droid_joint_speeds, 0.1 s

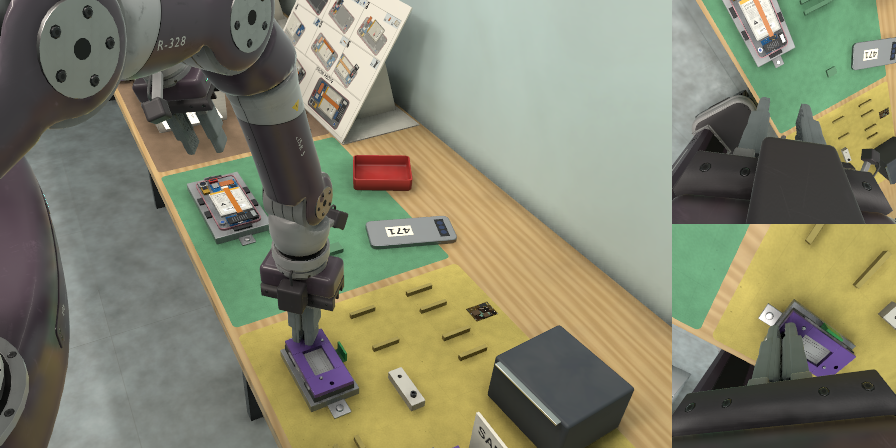R joints -35 62 27 72 0 18 169, 409 58 43, 2 1 -100, 73 -69 1, 6. L joints 19 -8 66 104 21 -1 15, 362 295 222, 30 11 -95, 79 -58 19, 33. Torso joints 866. Base. Camera 185 -504 674, 35 72 -60, 90 -43 0

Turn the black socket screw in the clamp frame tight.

[0.02, -0.01, 0.00, 0.00, 0.10, -0.01, -1.22, 1.00, 0.00, 0.00, 0.00, 0.00, 0.00, 0.00, 0.00, 0.65, 0.000, 0.000, 0.000, 0.00]
